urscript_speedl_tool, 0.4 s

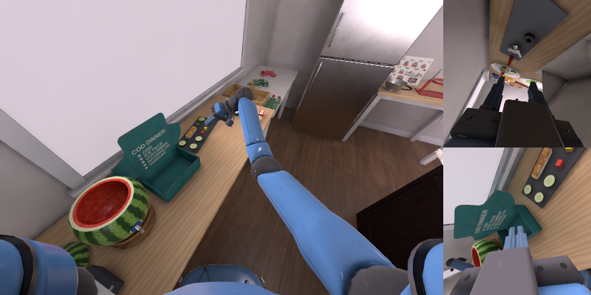R -67 445 605, -73 68 9, 66 65 37, 4. L -843 523 -235, -31 66 -69, 95 19 -25, 50. Base. Camera 712, 0 72 70, 100 0 0

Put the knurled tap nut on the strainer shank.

speedl(in_tool([0.000, -0.001, -0.001, 0.00, 0.00, 0.00]), a=5) # right
rq_move(236) # right
speedl(in_tool([0.119, 0.037, 0.191, -0.06, 0.17, 0.40]), a=5) # left
rq_move(118) # left
set_base([0.000, 0.000, 0.000])
